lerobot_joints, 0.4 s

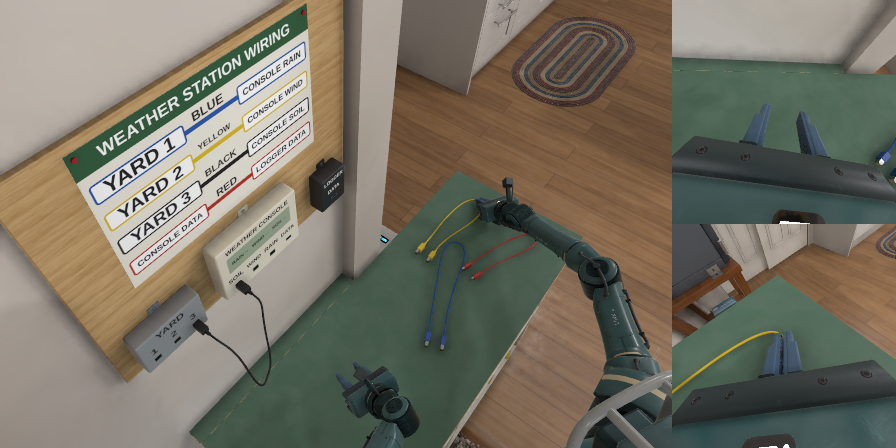R joints 79 60 -109 36 -85 15 17, 608 -716 15, 70 -42 -58, -51 -86 1, 2. L joints 89 26 -98 108 -149 66 82, 559 7 106, 79 -23 -57, -29 -96 -1, 38. Torso joints 260. Base. Camera 257 415 1304, 39 -48 -79, -78 -63 -1
{"right_j1.pos": 79.0, "right_j2.pos": 59.8, "right_j3.pos": -109.1, "right_j4.pos": 36.5, "right_j5.pos": -84.8, "right_j6.pos": 14.7, "right_j7.pos": 17.1, "right_grip.pos": 2, "left_j1.pos": 89.2, "left_j2.pos": 25.8, "left_j3.pos": -98.3, "left_j4.pos": 108.1, "left_j5.pos": -148.6, "left_j6.pos": 65.9, "left_j7.pos": 82.1, "left_grip.pos": 34, "t1.pos": 260.4, "forward.pos": 0.0, "left.pos": 0.0, "turn_left.pos": 0.0}

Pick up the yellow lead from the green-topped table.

{"right_j1.pos": 87.5, "right_j2.pos": 63.7, "right_j3.pos": -107.8, "right_j4.pos": 42.3, "right_j5.pos": -86.3, "right_j6.pos": 24.0, "right_j7.pos": 12.1, "right_grip.pos": 0, "left_j1.pos": 89.2, "left_j2.pos": 25.8, "left_j3.pos": -98.3, "left_j4.pos": 108.1, "left_j5.pos": -148.6, "left_j6.pos": 65.8, "left_j7.pos": 82.1, "left_grip.pos": 34, "t1.pos": 260.4, "forward.pos": 0.1, "left.pos": 0.0, "turn_left.pos": 0.0}
